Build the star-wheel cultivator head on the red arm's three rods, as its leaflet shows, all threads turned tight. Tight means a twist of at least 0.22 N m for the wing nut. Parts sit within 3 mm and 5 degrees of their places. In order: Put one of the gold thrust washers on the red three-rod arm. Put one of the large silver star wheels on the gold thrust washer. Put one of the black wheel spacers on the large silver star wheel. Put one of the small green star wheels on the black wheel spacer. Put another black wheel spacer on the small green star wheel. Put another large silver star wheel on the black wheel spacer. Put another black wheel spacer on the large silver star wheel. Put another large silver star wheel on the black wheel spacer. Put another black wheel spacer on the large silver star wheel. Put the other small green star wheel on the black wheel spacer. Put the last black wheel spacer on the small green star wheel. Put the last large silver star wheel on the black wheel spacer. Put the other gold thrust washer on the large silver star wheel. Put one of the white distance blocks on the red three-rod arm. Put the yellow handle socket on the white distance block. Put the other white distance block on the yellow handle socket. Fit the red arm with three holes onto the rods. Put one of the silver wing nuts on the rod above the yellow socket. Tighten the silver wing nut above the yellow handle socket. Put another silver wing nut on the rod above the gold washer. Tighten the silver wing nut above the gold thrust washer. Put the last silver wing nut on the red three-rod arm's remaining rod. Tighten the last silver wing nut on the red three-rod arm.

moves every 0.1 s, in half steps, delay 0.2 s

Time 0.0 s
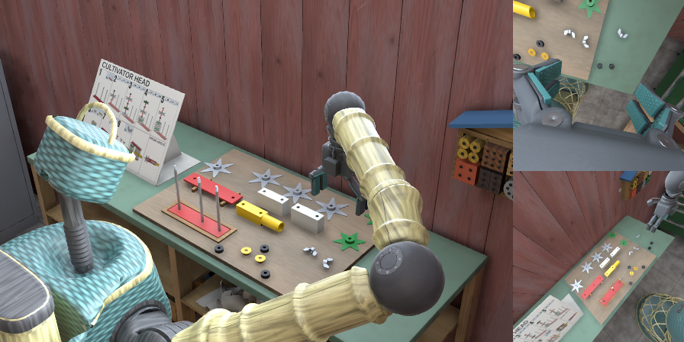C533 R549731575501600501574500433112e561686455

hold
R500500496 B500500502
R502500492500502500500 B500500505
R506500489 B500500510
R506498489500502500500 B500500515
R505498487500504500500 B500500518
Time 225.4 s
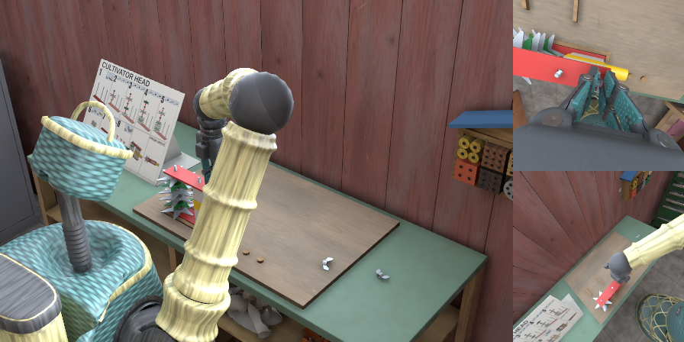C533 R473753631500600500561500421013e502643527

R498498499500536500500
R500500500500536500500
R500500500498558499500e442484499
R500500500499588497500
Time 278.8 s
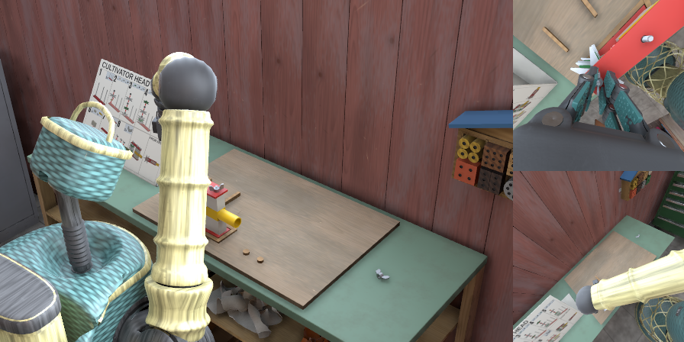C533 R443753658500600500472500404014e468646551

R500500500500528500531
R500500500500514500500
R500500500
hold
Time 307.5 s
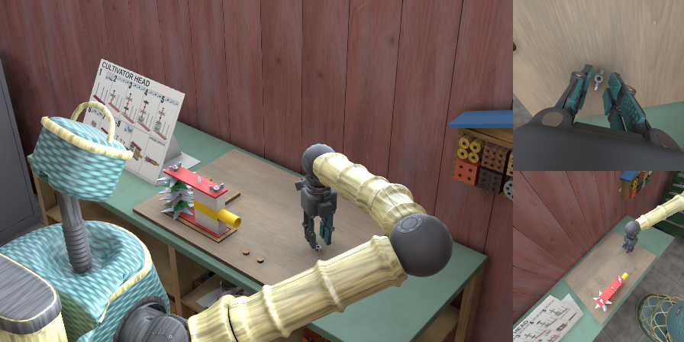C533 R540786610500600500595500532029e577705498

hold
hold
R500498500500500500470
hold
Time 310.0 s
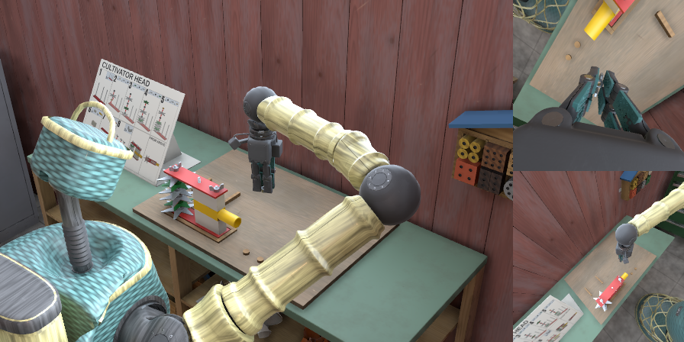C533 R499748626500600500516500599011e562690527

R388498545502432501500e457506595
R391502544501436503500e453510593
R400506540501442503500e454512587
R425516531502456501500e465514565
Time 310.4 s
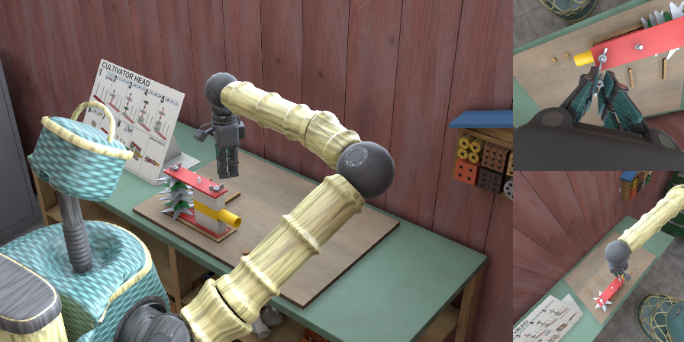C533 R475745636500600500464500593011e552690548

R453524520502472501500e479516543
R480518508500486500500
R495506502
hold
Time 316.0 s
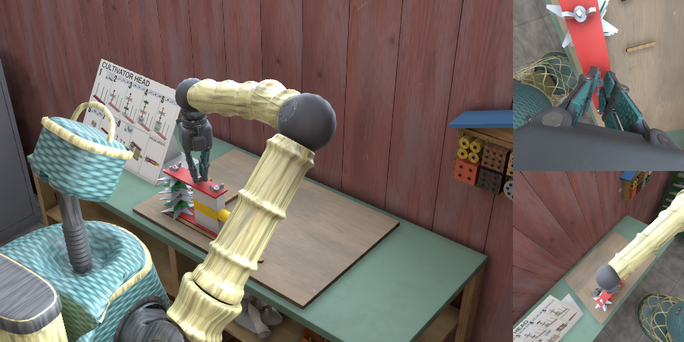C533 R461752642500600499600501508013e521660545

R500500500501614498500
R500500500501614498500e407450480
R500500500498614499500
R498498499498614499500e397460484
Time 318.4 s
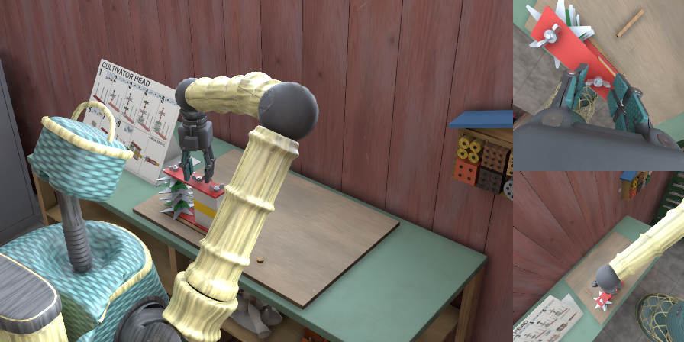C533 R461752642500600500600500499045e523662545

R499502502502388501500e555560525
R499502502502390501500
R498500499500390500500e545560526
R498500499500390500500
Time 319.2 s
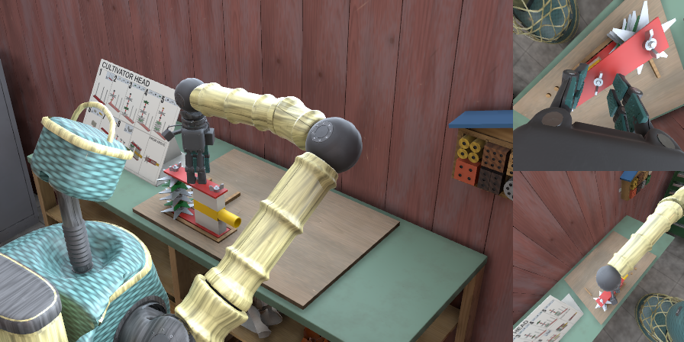C533 R461752642500600500491500600045e544687556

R497500501500390500500
R499500502500392500500e519552524
R498500499500394500500
R500502500499416502500e514542516
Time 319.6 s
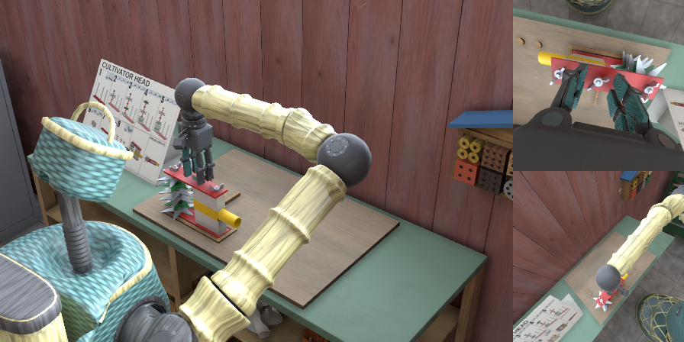C533 R461752642500600500420500560045e549699561

R500500500500444500500
R500500500500460500500
R498498499500464500500e505518507
R500500500500466500500
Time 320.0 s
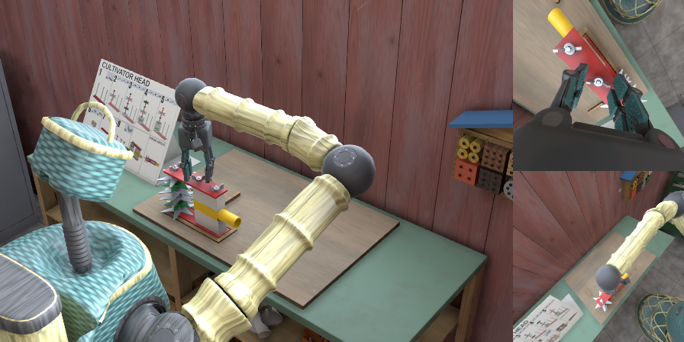C533 R461752642500600500400500507045e551705563

R500502500500466500500
R498500499500448500496e503522511
R498498499500420500500
R499500502500422500500e505534516
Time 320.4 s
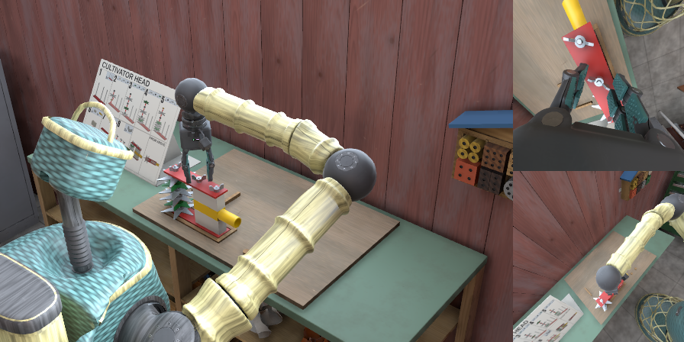C533 R461752642500600500402500479045e552710565

R499500502500458500500
hold
hold
hold
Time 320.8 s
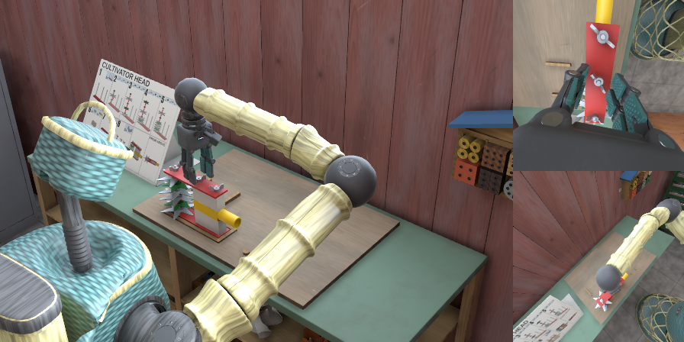C533 R461752642500600500420500440041e553714567

hold
R500500500500502500472
R500500500500512500500
R500500500500550500500e498480490
R501500498500586500500
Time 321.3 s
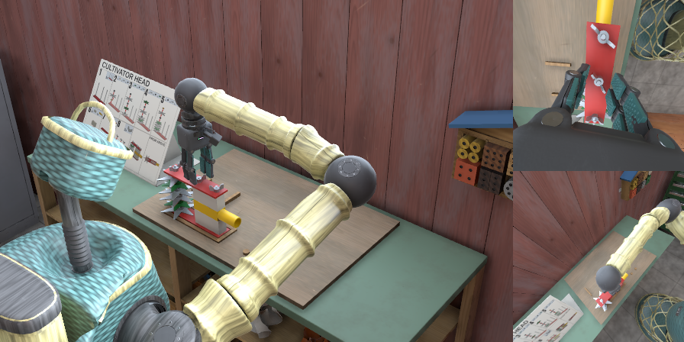C533 R460752642500600500417500444025e552714567

R501500498500602500500e492456480
R501498498500606500500e490458481
R500498500498606499500
R500498500498606499500e483450480
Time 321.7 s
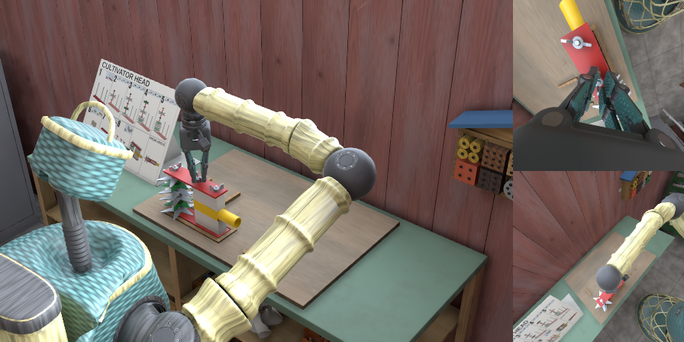C533 R461753642500600500401500511013e551705563

R500498500501608498500e485454481
R500500500501610498500
R500500500501610498500e476446476
R498498499500612500500
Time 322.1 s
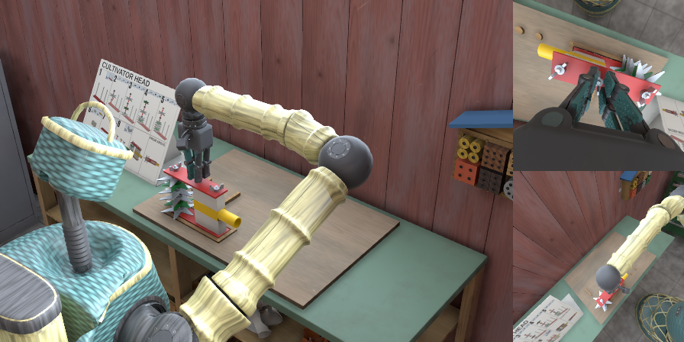C533 R461753642500600500440500580013e547694559

R500500500500612500500e471446478
R500500500498610499500
R498500499498610499500e464446479
R498498499501612498500e462446478
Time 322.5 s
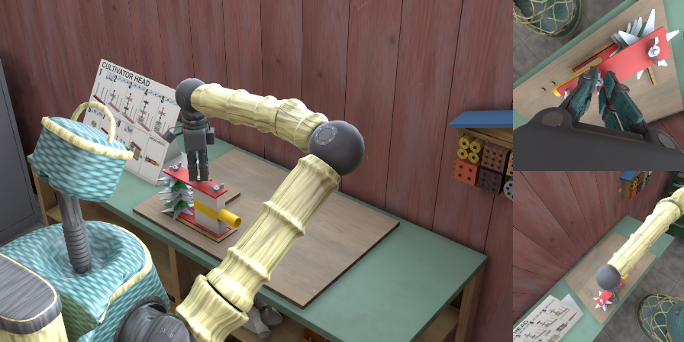C533 R461753642500600500519500598013e541682554

R500498500501612498500
R500498500500610500500e450440476
R500500500500588500500
R500500500498558499500e471470487
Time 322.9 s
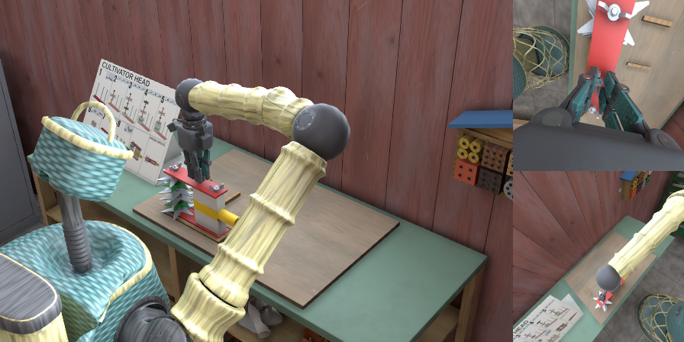C533 R461753642500600500586500551013e531669548

R501498498498542499500
R500500500501538498500e481482492
R500500500501536498500
R500500500500536500500
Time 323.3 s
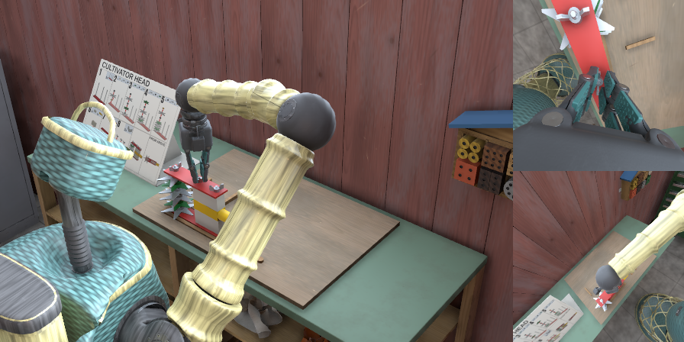C533 R461753642500600500599500515013e525664546

R500500500500558500500
R500498500500588500500e442456481
R500498500499606497500e429452480
R500500500499610497500
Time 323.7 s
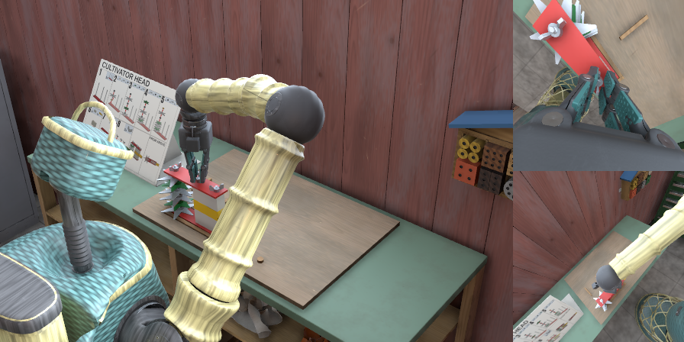C533 R460753642499600500595501470013e517657543

R500500500500588500500
R501498498500558500500e454474489
R503498499500542500500
R502500501501538498500
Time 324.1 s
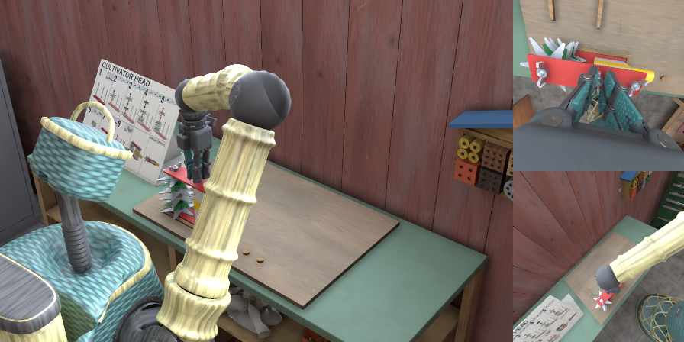C533 R460752642499600500558500418013e503648540

R498500499499536497500e469488495
R498500499498536499500
R500500500500558500500
R500500500500588500500e416472487
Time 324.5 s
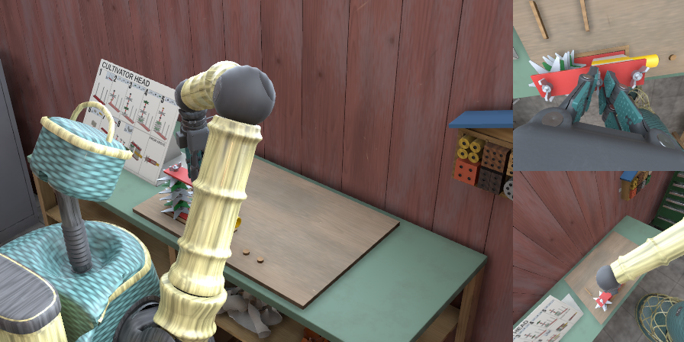C533 R461753642500600500532500405013e496646539

R496500498499606497500e399474490
R498500499498610499532
R500498500500578500500
R500498500501532498500
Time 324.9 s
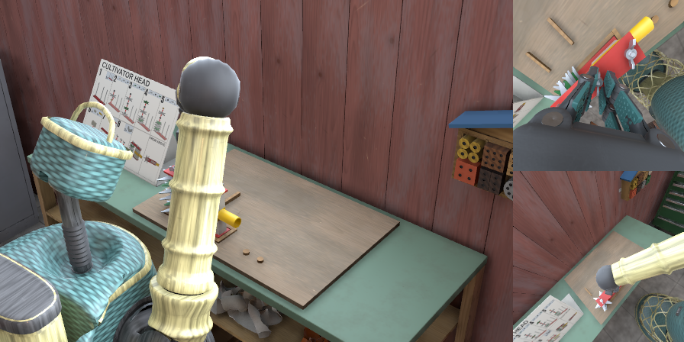C533 R460753642500600500460499408016e475640537

hold
R502502501500500500500
R500500500
R500498500500498500500
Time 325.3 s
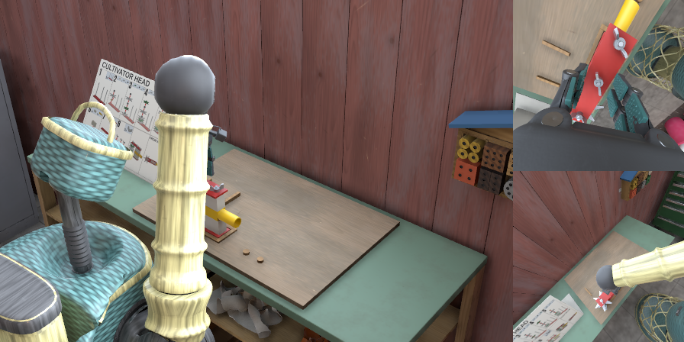C533 R461753642500600500447500415045e470640536

R500498500500466500500
R498500499500420500500e583512505
R501502498499396502500
R503502499499390502500e612530511
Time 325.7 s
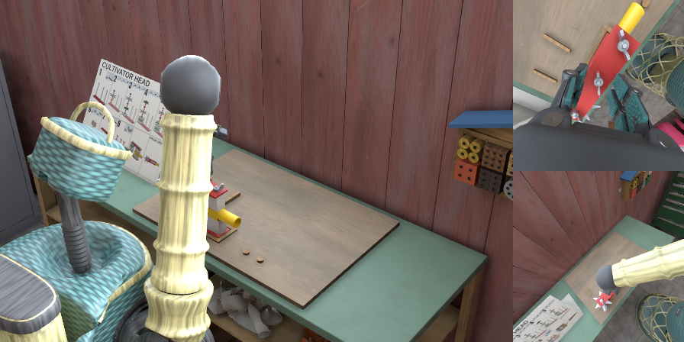C533 R460753642500600500473500404045e479641537

R499500502502390501500
R497500501502390501500e603540516
R500500500499390502500
R500500500499388502500e591550521
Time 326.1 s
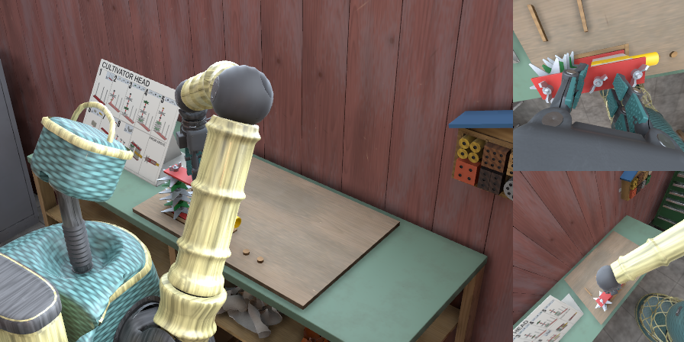C533 R460753642500600500554500416045e502648539

R500500500499390502500
R498500499500390500500e578556523
R498500499502390501500
R500502500499390502500e568560525
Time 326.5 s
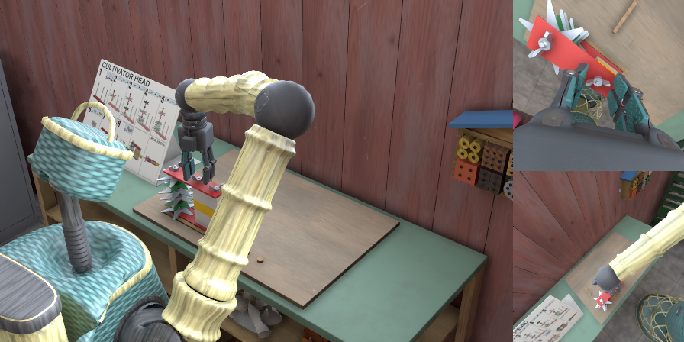C533 R460752642500600500599500484045e520659544

R500500500499390502500
R499500502499388502500e555560525
R497500501500388500500e551560527
R498500499502390501500
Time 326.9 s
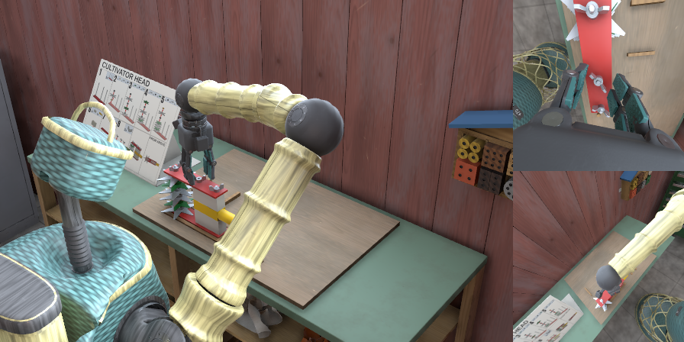C533 R461753642500600500578500563045e533672549

R498500499501390503500e540558523
R500500500500390500500e536562526
R501502503500390500500
R499502502500390500500e528556524
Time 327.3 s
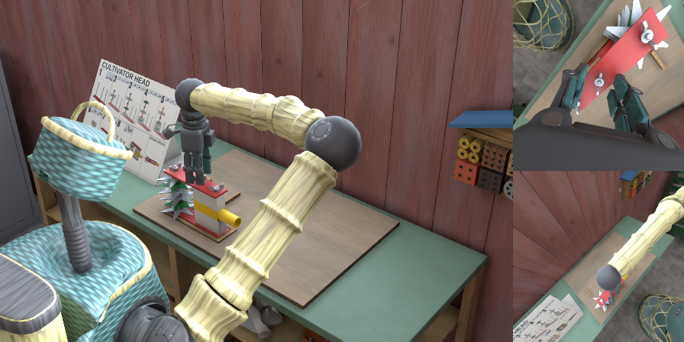C533 R461752642500600500506500600045e543685555

R498500499500390500500
R498500499499388502500e524554524
R498500499499390502500e521556525
R500502500500394500500
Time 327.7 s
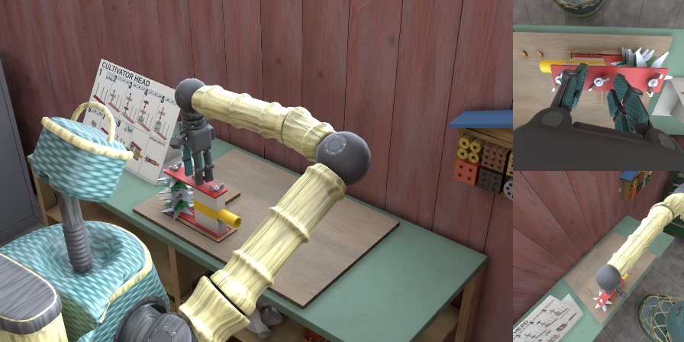C533 R461752642500600500429500571045e548697560

R500500500500394500500e514548521
R498498499500394500500
R499502502500394500495e513548518
R500502500500394500500
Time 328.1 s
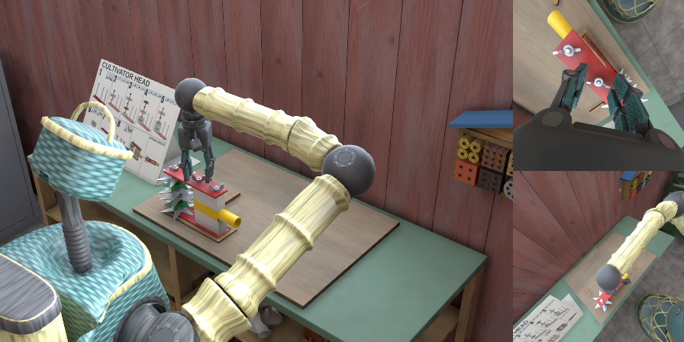C533 R461752642500600500400500498045e551707564

R500500500499416502500e508540515
R498498499500458500500
R498500499500488500500
R497500501
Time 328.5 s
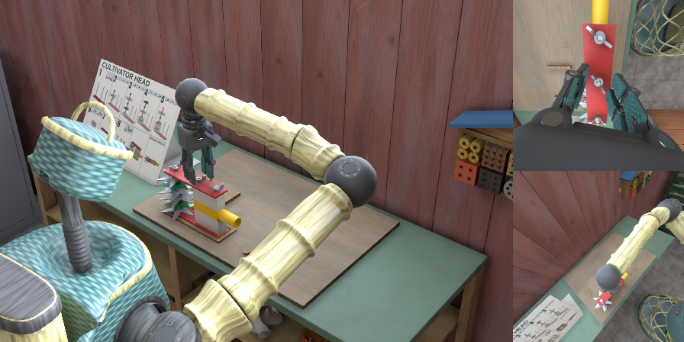C533 R461753642500600500418500443040e553715567

hold
hold
hold
R498498499500504500472
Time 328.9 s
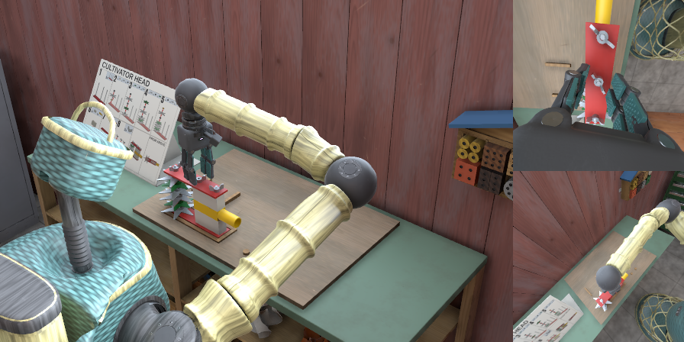C533 R461753642500600500418500442040e553715567

R500500500500514500500
R500500500500548500500e498482492
R502500501500586500500
R502500501499602497500e491456482
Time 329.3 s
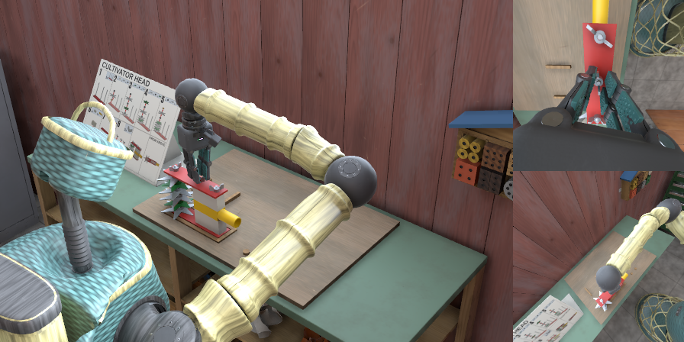C533 R461753642499600500410500457013e553713567

R500498500499604497500
R500500500500582500500e492466485
R500498500500554500500
R500500500500540500500
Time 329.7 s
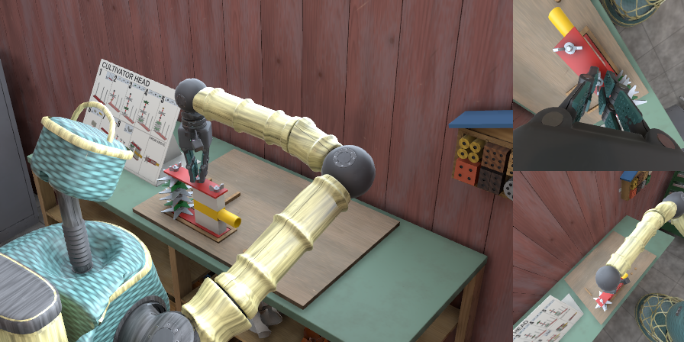C533 R461753642500600500404500526013e550704563

R500500500501536498500e495484493
R500500500501536498500
R500498500500536500500
R500498500500554500500e492476489
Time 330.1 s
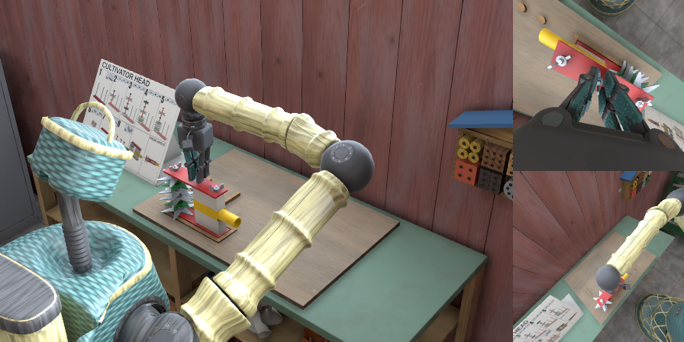C533 R461753643500600500415500553013e549700561

R500500500500584500500
R500500500500604500500e479450480
R498498499498610499500e477450479
R500500500498612499500e473448479
